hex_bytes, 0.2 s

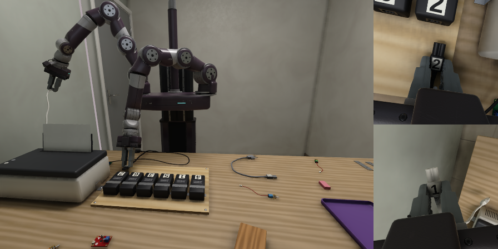R -692 35 953, -49 87 8, 86 47 21, 18. L -264 357 722, -5 91 -41, -99 0 11, 18. Base. Camera 396, 0 24 97, 100 2 0

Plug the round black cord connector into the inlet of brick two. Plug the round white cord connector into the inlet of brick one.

805800802800800800FFF8827A68517FA70F81AFFF800800800
